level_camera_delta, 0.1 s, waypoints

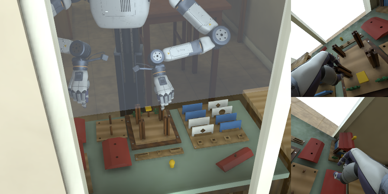R -287 865 1204, 0 100 0, -7 0 -100, 11, tips 15 28 125, 15 65 125, 6 43 74, -10 40 66, -21 39 59. L 34 973 1311, 0 100 -5, -31 5 95, 5, tips 14 -35 124, 18 -66 125, 6 -44 73, -10 -40 66, -21 -39 60. Base. Camera 1066, -2 57 82, 100 4 0

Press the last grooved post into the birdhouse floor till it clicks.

R500501499500500500501t500500500i500500500m500500499r500500500l500500499 L501516500500500499495t500495499i500505499m500500501r500500500l501499499 B500500500
